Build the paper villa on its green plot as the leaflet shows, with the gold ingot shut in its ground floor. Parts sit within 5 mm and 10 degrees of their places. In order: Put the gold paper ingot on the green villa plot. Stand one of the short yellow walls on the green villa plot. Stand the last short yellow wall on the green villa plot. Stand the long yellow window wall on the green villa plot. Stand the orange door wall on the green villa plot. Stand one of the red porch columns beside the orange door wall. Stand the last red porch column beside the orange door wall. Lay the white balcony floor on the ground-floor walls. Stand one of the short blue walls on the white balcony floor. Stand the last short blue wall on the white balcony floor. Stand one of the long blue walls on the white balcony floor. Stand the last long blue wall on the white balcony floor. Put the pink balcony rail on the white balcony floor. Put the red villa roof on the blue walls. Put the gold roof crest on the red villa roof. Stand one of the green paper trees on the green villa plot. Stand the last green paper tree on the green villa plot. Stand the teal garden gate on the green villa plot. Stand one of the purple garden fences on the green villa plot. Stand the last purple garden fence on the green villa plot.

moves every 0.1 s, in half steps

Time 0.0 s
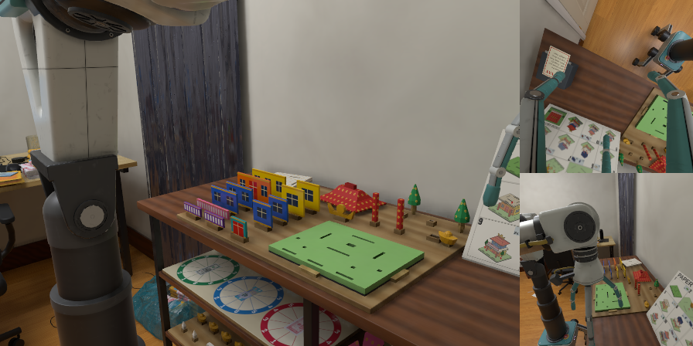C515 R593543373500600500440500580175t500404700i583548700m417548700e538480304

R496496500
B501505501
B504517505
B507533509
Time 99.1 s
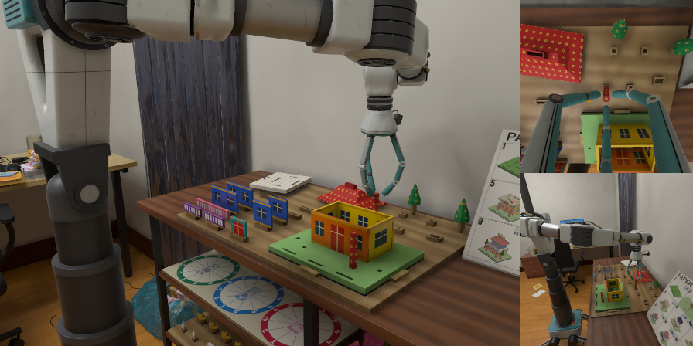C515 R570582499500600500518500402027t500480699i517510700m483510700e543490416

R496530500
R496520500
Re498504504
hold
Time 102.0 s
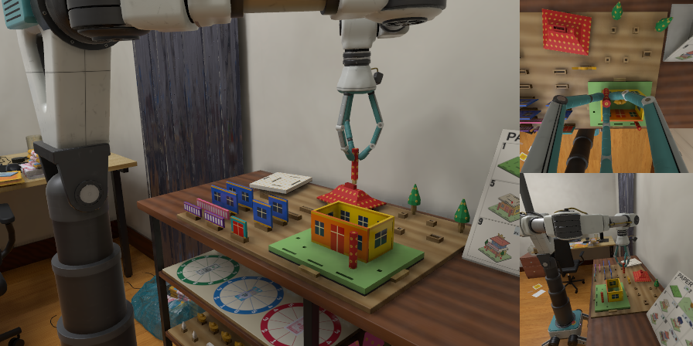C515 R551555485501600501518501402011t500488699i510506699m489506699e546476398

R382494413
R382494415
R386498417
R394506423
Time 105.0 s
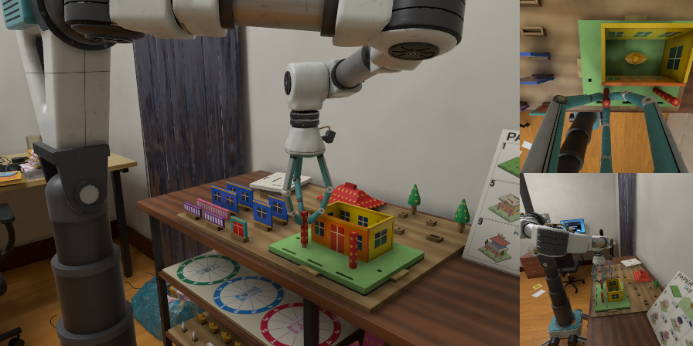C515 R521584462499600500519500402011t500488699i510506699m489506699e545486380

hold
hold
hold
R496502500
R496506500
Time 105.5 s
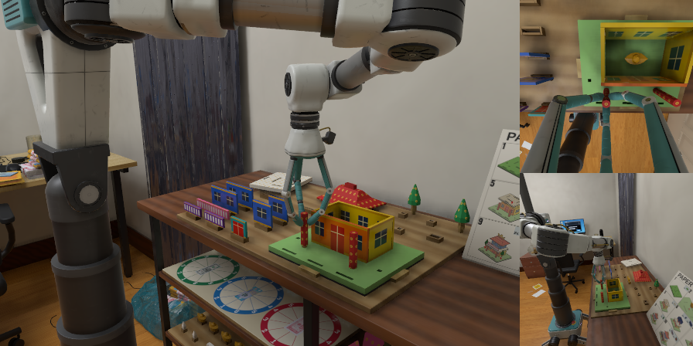C515 R521584462499600500519500402011t500488699i510506699m489506699e545487380

R496508502
R496508502t500504499i494496498m506496498
Rt500501499i498499499m502499499
R498502500t500499500i501500500m499500500
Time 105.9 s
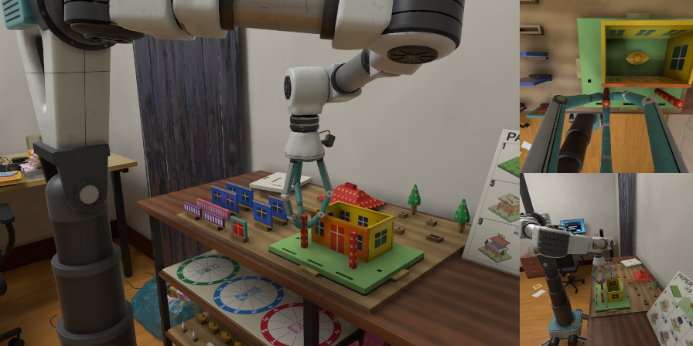C515 R521586462499600500519500402012t500487699i511506699m489506699e544487381

Rt500499500i501501500m499501500
Rt500498500i502501500m498501500
Rt500498500i502501500m498501500
Rt500494500i505503500m496503500
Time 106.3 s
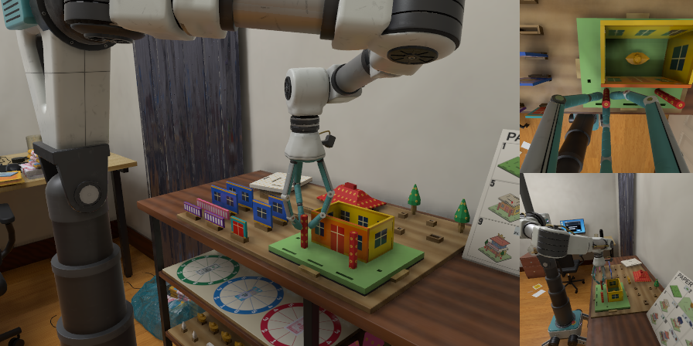C515 R521586462499600500519500402017t500485699i513507699m486508699e544487381

hold
Ri504502500m497502500
hold
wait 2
R496480500
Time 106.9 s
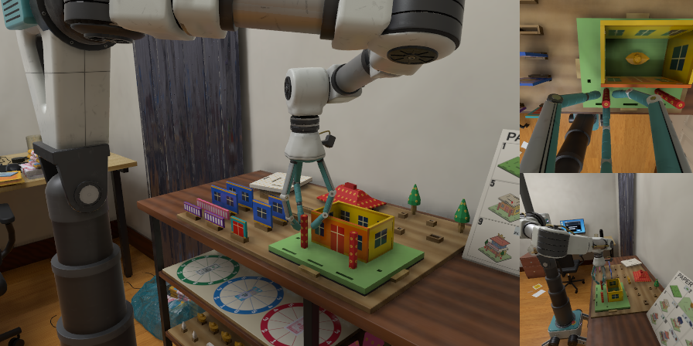C515 R521586462499600500519500402027t500480699i517510699m483510699e544487381

R496460500t500496500i503502500m497502500
R496428502t500491500i508505500m492504500
R498402500t500486500i512507500m488507500
R498382500t500484500i514508500m485508500
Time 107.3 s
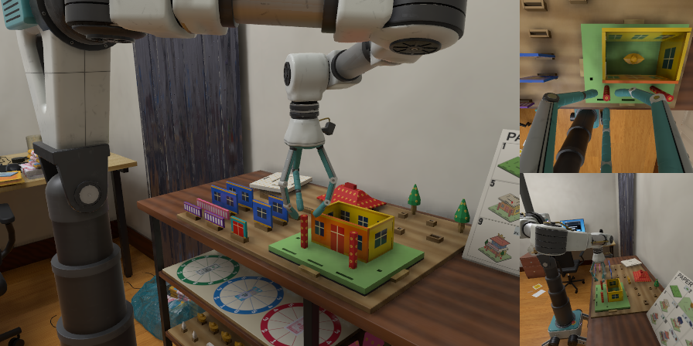C515 R521577462499600500519501402044t500471699i525514699m476514699e545484379

R498368500t500483500i515509500m485509500
R496364502t500483500i516509500m485509500e498446488
R498366510498502502500t500483500i516509500m484509500
R501390540498510500500t500483500i516509500m484509500
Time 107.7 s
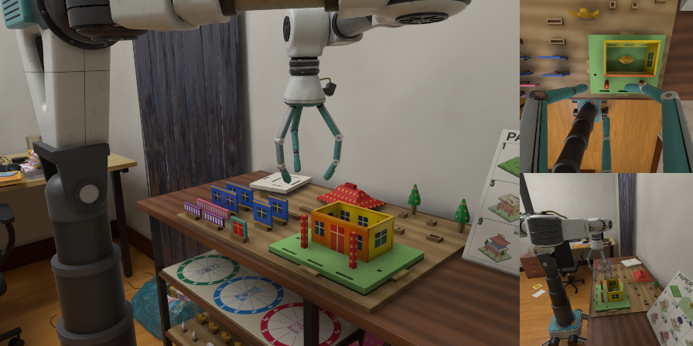C515 R521555463499600500519501402088t500449699i544525700m457525700e544475377

R504424572498518500500t500483500i515509500m484509500
R507474604498526500500t500483500i515509500m485509500
R509514620500530500500t500483500i515509500m485509500e507500610
R509540626500532500500t500483500i515509500m485509500
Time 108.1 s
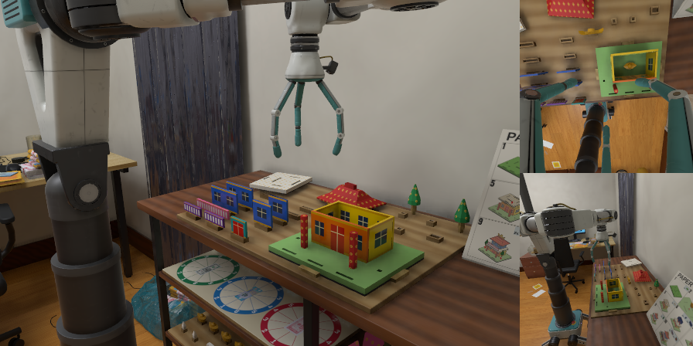C515 R523547477498600499506499400134t500427699i563537700m437537700e546472392

R509550624500532498500t500483500i515509499m485509499
R509552624500532498500t500483500i515509499m485509499
R509554624502532498500m490506500
R509552624502532498500i505503500
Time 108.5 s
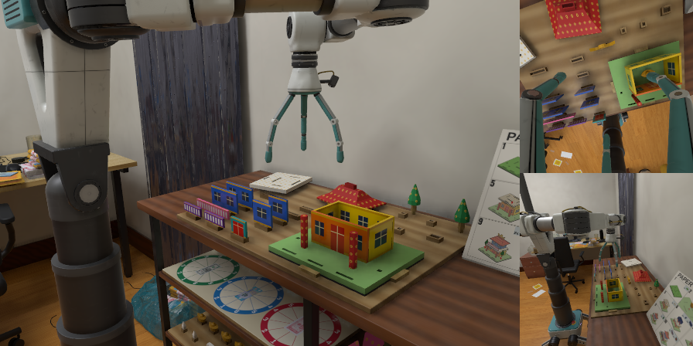C515 R525556498499600499488499401175t500405699i582548699m417548699e545475412

R509552624502532498500
R511552626502532498500
R509552626502532498500
R509552626502532498500
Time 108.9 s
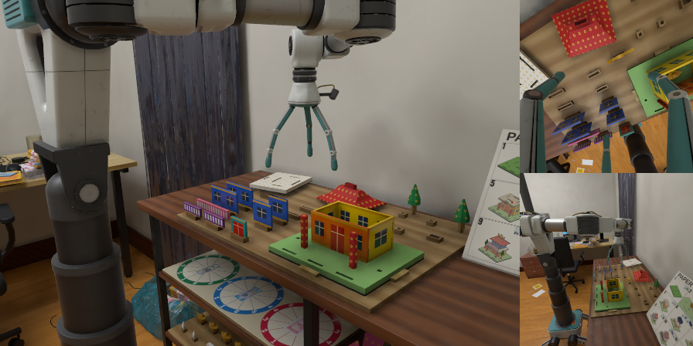C515 R527565518498600499470499405175t500404699i583548699m417548700e539481432

R509552624502532498500
R509552624502534496500
R509552622502532496500
R509552614502530496500
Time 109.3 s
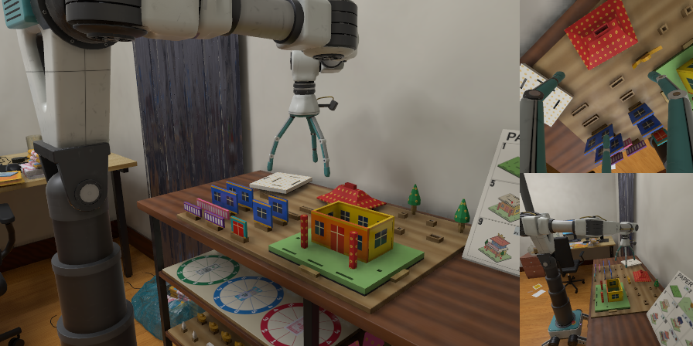C515 R529574539499600499452499412175t500404699i583548699m417548700e528487452

R507552598502526498500
R504550568502518498500
R501546538
R500530514
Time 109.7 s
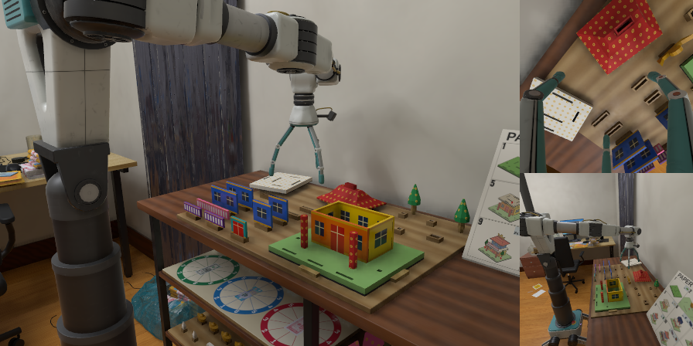C515 R530583553499600499442499418175t500404699i583548699m417548700e513493467

hold
hold
hold
hold
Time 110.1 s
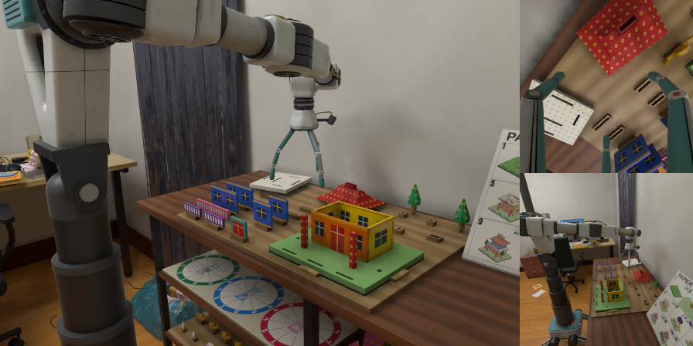C515 R531585553500600500442500419175t500404699i583548699m417548700e513494467

R496498500 B500501500
B503508500
B507521500
B513536500
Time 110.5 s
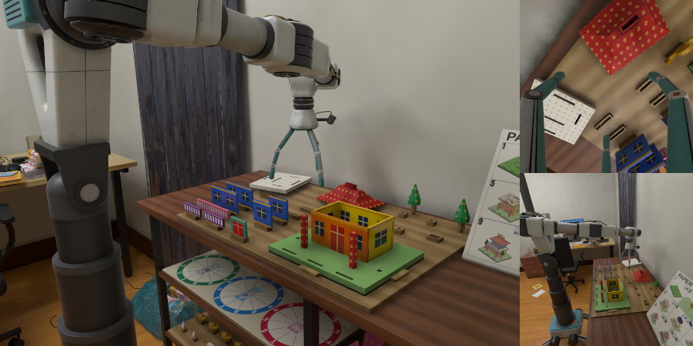C515 R530585555499600501442500419175t500404699i583548699m417548700e511494471

B517549500
B519556501
B519557501
B519552501
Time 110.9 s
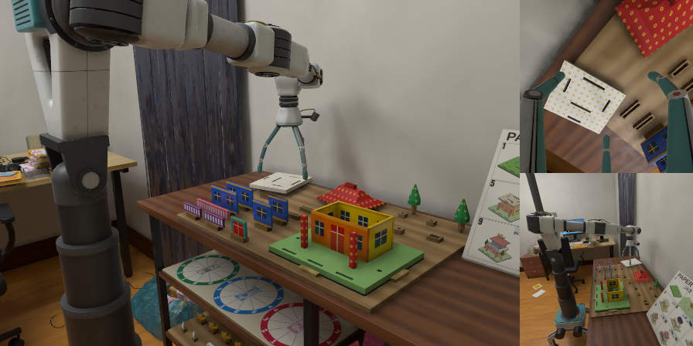C515 R520585579500600500442500418175t500404699i583548699m417548700e501494494

B516543500
B512530500
B506515500
hold
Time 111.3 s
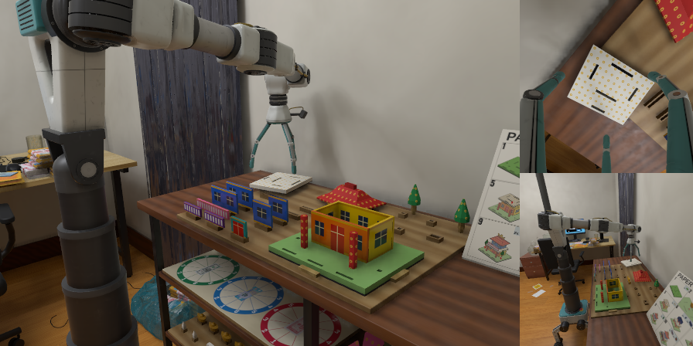C515 R514586594500600499442500418175t500404699i583548699m417548700e498494505

hold
hold
hold
hold
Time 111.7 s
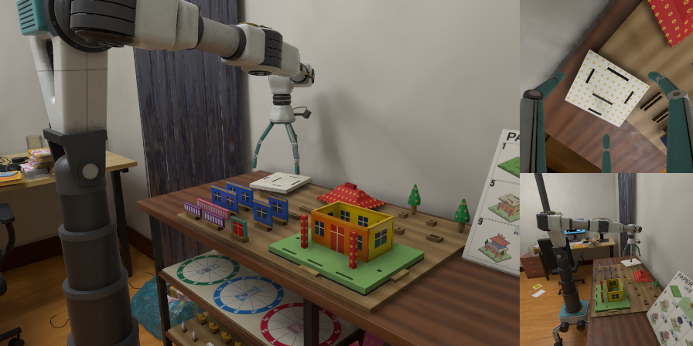C515 R517585591499600501442500418175t500404699i583548699m417548700e499494505

hold
hold
hold
hold
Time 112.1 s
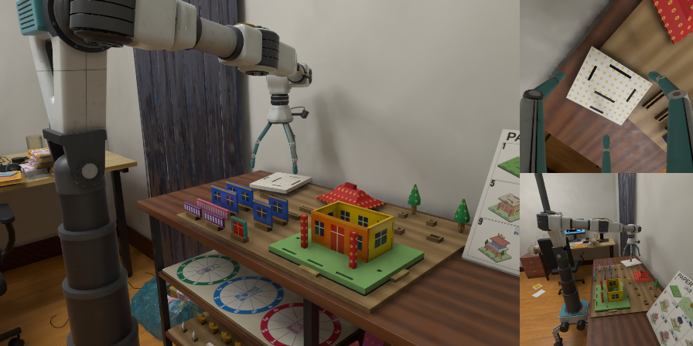C515 R515585592500600500442500418175t500404699i583548699m417548700e497494506

hold
R498512496 B500500500
R498526496
R498536496
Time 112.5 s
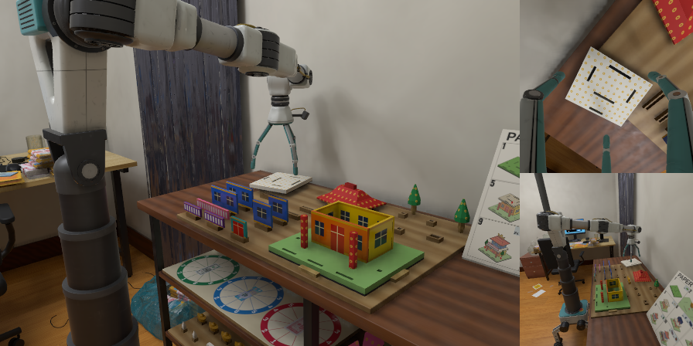C515 R515587592500600500442500418175t500404699i583548699m417548700e497495506

R496534496
R498524496
R498514498
R498508498
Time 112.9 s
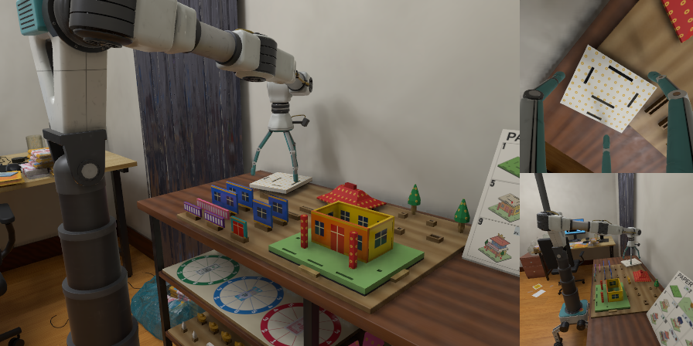C515 R516592591500600500442500418175t500404699i583548699m417548700e496498506

hold
hold
hold
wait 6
R498510498500502498500
